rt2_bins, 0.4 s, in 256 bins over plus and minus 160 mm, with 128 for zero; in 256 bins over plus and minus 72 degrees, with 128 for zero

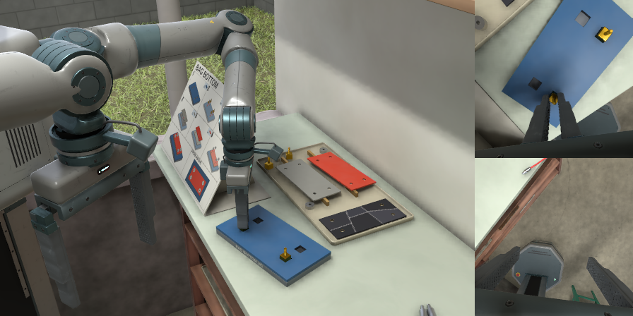R 512 -102 352, 0 0 -100, 0 -100 0, 128. L 370 396 46, 0 0 -100, 47 -88 0, 16. Camera 969 -434 809, -51 70 -50, 82 56 -5

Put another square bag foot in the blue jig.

0 128 128 128 128 128 128 0 129 128 135 128 128 128 224
